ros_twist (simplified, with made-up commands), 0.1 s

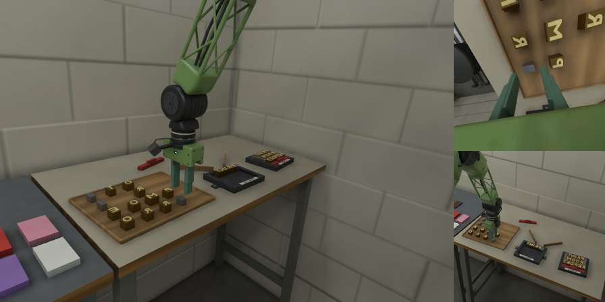R 916 75 49, 0 0 -100, 100 5 0, 41. Base. Camera 370 531 395, 62 -72 -30, -74 -67 8

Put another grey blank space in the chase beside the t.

twist: {linear: {x: -0.004, y: 0.010, z: 0.003}, angular: {x: 0.00, y: 0.00, z: 0.00}}
gripper: {position: 0.041}
cmd_vel: {linear: {x: 0.000, y: 0.000}, angular: {z: 0.00}}
